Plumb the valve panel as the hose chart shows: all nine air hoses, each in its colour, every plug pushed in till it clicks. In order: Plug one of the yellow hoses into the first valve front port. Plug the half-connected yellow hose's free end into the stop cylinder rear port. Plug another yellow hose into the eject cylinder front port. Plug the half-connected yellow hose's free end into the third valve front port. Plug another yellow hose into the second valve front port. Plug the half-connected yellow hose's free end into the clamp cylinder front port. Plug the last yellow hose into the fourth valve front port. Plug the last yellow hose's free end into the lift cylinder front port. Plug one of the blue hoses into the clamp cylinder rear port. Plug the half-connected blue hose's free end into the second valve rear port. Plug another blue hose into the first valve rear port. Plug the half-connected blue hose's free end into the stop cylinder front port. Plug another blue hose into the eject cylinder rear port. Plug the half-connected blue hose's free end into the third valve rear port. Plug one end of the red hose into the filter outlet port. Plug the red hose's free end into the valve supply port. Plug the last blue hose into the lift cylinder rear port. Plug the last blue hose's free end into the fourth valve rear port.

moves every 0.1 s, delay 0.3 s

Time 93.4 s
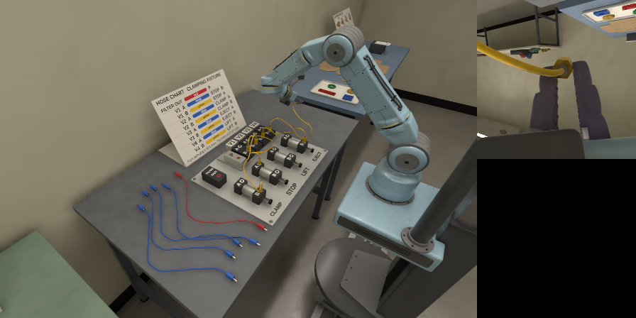C541 R565645519573558536448512585014e575565456

R485493447501527514500
R486497450503526517500
R488500454504525519500
R490505460506524519500
R491509466507523520500
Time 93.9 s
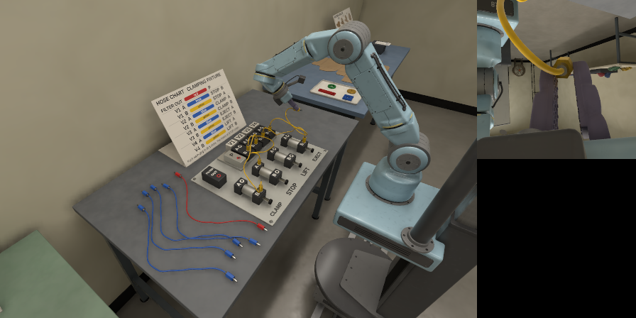C541 R555639489566574493500510599014e577561450

R493512473508521520500
R494513478509520519500
R495515482510520519500
R496516485511518518500
R498516488512517517500
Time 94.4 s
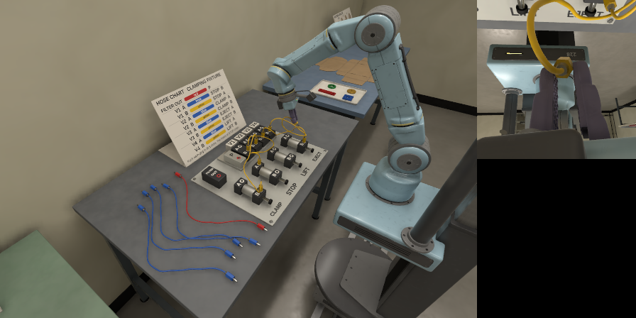C541 R551642471533593482534506594014e590549441

R498516490513516516500
R498516493513515515500
R498515494513514514500
R499514494512513512500
R500513495512513510500
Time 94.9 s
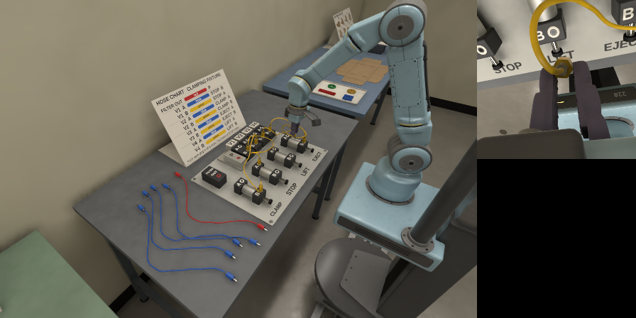C541 R549652463495600500565503576014e600543432

R500511496510511508500
R499510496509509506500
R500509497508508505500
R500511497509509505500
R501512497509510505500
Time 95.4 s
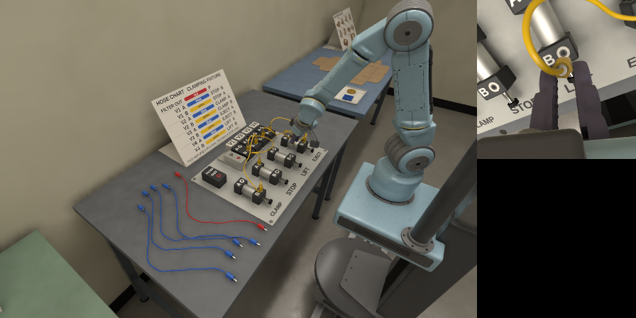C541 R549659460479595524580503560014e599543422

R500512497509510505500
R500511498508509504500
R500510499506507503500
R500506500503504501500
hold
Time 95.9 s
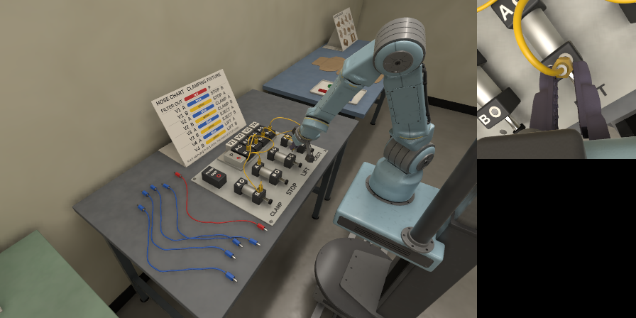C541 R549664459476588542588502547014e587550403

hold
R500503499
R500506499
R500507499
R500507499
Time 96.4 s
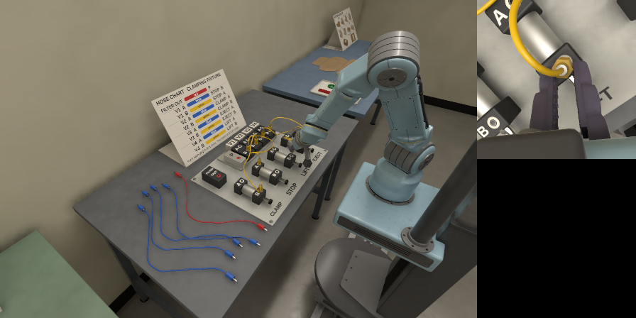C541 R549667458477585548591502541014e582555395

R500506500
R500505500
R501504500
hold
hold
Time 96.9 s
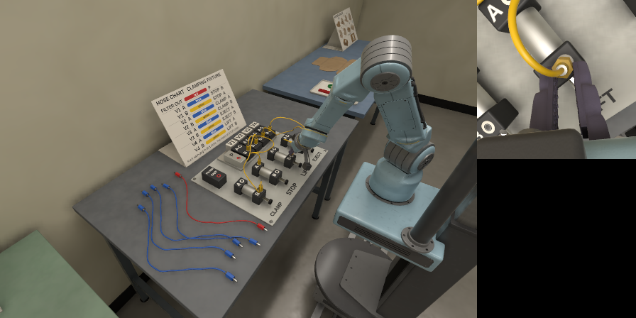C541 R549670458477585548591502541014e578557395

hold
R501505500
R501509500
R501512500
R500514500
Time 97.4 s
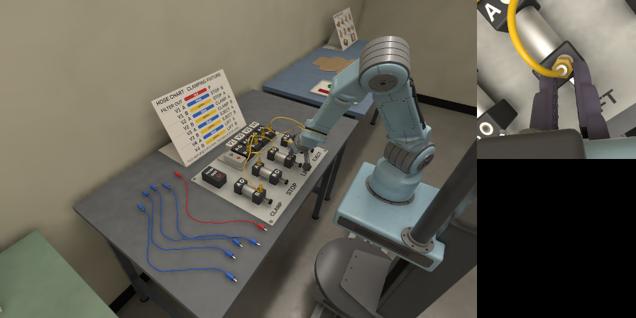C541 R549671458477585548591502541014e578557395

R500512500
R501509500
R501505500
R501501500
R501500500
